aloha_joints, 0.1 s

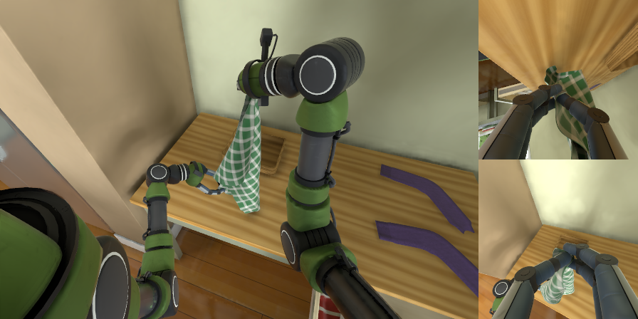R joints -35 52 117 35 -105 107, 566 171 1302, 74 38 -56, 44 -90 -3, 0, tips 0 10 138, 12 16 146, -12 14 146. L joints 32 7 97 71 -77 155, 551 276 865, 18 -76 -63, 94 -6 34, 0, tips 0 4 145, 12 -3 147, -12 -4 146. Torso joints 560. Base. Head 21 47. Camera 108 31 1566, 64 24 -73, 36 -93 0
[0.562, 0.130, 1.688, 1.233, -1.344, 2.704, 0.00, 0.000, 0.004, 0.145, 0.012, -0.003, 0.147, -0.012, -0.004, 0.146, -0.604, 0.901, 2.036, 0.612, -1.828, 1.874, 0.00, 0.000, 0.010, 0.138, 0.012, 0.016, 0.146, -0.012, 0.014, 0.146, 0.560, 0.000, 0.000, 0.000, 0.365, 0.819]

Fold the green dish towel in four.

[0.551, 0.116, 1.803, 1.173, -1.302, 2.632, 0.00, 0.000, -0.025, 0.125, 0.012, 0.023, 0.132, -0.012, 0.020, 0.132, -0.458, 0.850, 2.103, 0.770, -1.825, 1.918, 0.00, 0.000, 0.024, 0.128, 0.012, -0.002, 0.139, -0.012, -0.003, 0.139, 0.560, 0.000, 0.000, 0.000, 0.364, 0.821]
